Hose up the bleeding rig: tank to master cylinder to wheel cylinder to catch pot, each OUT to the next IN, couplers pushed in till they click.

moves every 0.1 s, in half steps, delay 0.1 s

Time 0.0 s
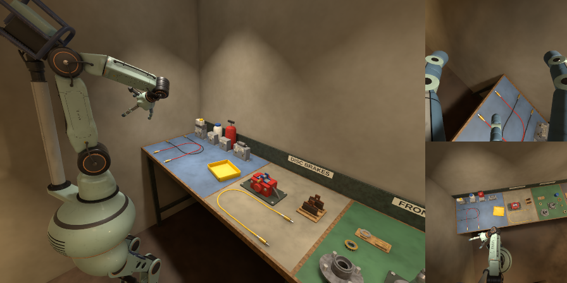C524 R398570510431552550551487585142t500418647i571541647m429541647e370508439

hold
B505500500
B517501500
B532501500
B545501500
B553502500
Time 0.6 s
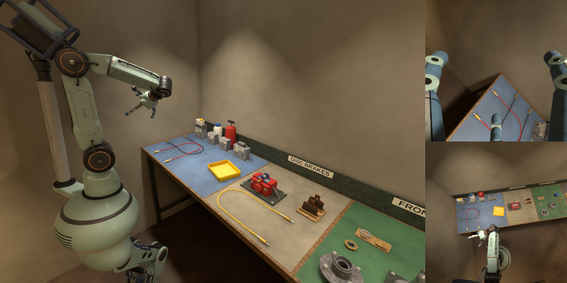C524 R402569518431552550551486585142t500418647i571541647m429541647e372508445

B554502500
B549502500
B541501500
B526501500
B510500500
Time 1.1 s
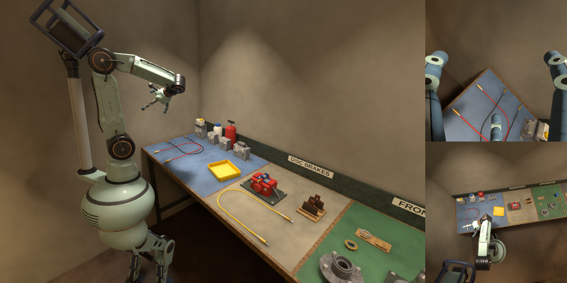C524 R414570544431553549551487585142t500418647i571541647m429541647e384508470

hold
hold
hold
hold
hold
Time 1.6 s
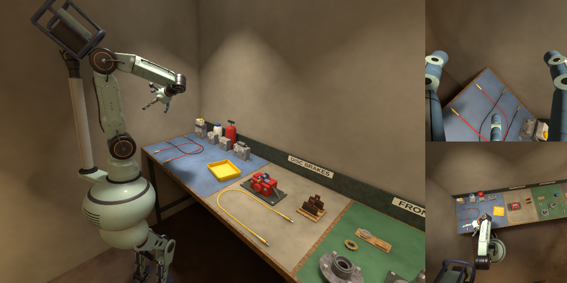C524 R414569543431553550551487585142t500418647i571541647m429541647e385508472

hold
hold
hold
hold
R502504508495506501500t500512500i490494500m510494500
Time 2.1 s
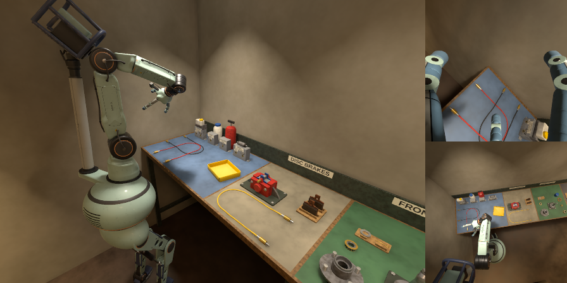C524 R414570543431553550551487585142t500418647i571541647m429541647e385508472

R504508516486514504500
R509516528480522507500t500510499i491495499m509495499
R512524542475526511500t500507499i491495499m509495499
R516528551474526513500t500506500i490495500m510495500
R519532555473526514500t500505500i490494500m510494500
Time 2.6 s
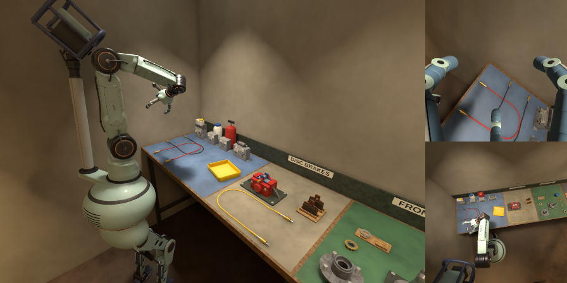C524 R416573550435556551563502578118t500432646i558533647m442533647e387508473

R517534554474526513500t500506500i489494500m511494500
R517536554476526514500t500507500i490494500m510494500
R518534552478526513500t500508500i490494500m510494500
R518534552479524511500t500509500i490494500m510494500
R516536551479524511500t500509500i490494500m510494500
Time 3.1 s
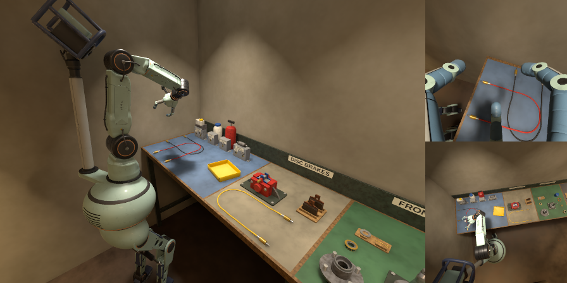C524 R422584566440561552578530554084t500444647i541524647m459524647e398509481

R516538551479524511500t500509500i490494500m510494500
R516538551481524509500t500511500i490494500m510494500
R516538551481524509500t500512500i489494500m511494500
R516538551482524510500t500512500i489494500m511494500
R516538551482524510500t500512500i494497500m506497500
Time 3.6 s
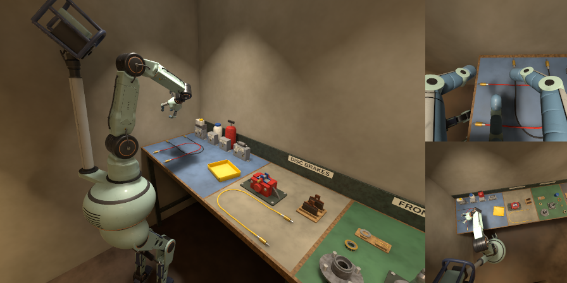C524 R426594581445565553583547528049t500461647i525515647m475515647e406513490

R517538550485524510500t500512500i495497500m505497500
R515540549486524508500t500512500i497498500m503498500
R515540549486526508500t500510496i485491493m515491493
R514540550485526510500t500504500i499499500m501499500
R515540549486524508500t500510496i488493494m512493494
